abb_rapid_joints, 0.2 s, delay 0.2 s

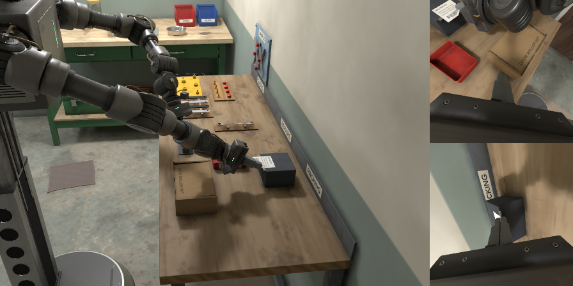R joints 65 2 -125 41 -2 -41 36, 782 -126 934, 90 -5 -44, -44 -1 -90, 0. L joints 71 26 -103 97 -29 -16 -102, 533 18 990, 25 -59 -77, -92 -38 0, 0. Torso joints 923. Base. Camera 427 -1270 1742, 15 84 -52, 99 -16 1
T_ROB_R: MoveAbsJ [65.0,2.4,-125.3,41.3,-1.6,-41.1,35.8], vmax, fine, tool0;
T_ROB_R: g_MoveTo 0.1;
T_ROB_L: MoveAbsJ [70.9,26.4,-102.7,97.4,-28.8,-16.3,-101.5], vmax, fine, tool0;
T_ROB_L: g_MoveTo 0.0;
Set_torso [922.7];
Set_base [0.0,0.0,0.0];

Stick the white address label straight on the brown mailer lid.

T_ROB_R: MoveAbsJ [64.7,-2.5,-126.5,35.9,-10.0,-45.2,29.1], vmax, fine, tool0;
T_ROB_R: g_MoveTo 0.0;
T_ROB_L: g_MoveTo 0.2;
Set_base [-0.1,0.0,0.0];
